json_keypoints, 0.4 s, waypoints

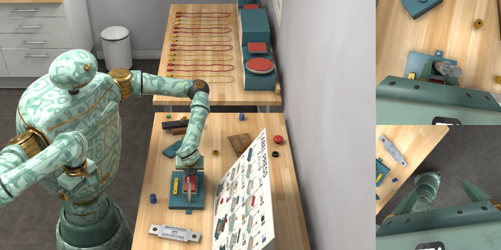R 360 -278 1143, 0 0 -100, 0 -100 0, 110. L 391 256 851, -26 43 -86, 86 51 0, 29. Base. Camera 1171 -887 2147, -45 65 -61, 84 55 -3
{"right": {"points": [360.0, -277.7, 1262.6, 359.8, -212.7, 1142.6, 359.8, -342.7, 1142.6]}, "left": {"points": [422.0, 204.7, 954.8, 411.8, 268.8, 851.0, 370.1, 244.0, 851.1]}, "base": [0.0, 0.0, 0.000]}

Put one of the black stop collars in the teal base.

{"right": {"points": [359.4, -277.6, 1262.9, 359.3, -212.6, 1142.9, 359.3, -342.6, 1142.9]}, "left": {"points": [420.8, 205.1, 941.8, 407.2, 266.6, 837.8, 373.6, 246.6, 837.7]}, "base": [0.0, -0.1, 0.000]}
